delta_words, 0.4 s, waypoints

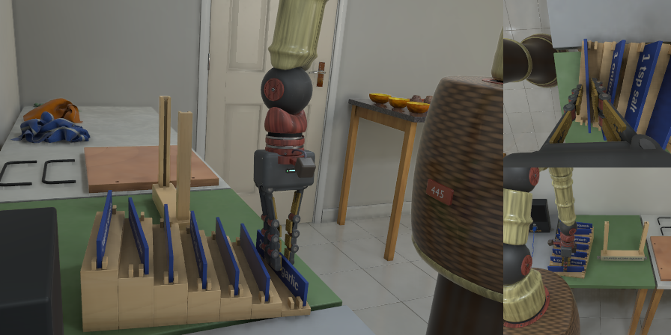R 75 354 693, 5 99 -11, -93 1 -36, 17. Camera 1207, 2 28 96, 100 -7 0

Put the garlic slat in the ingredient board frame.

R down 4 tipaway 0 close 17
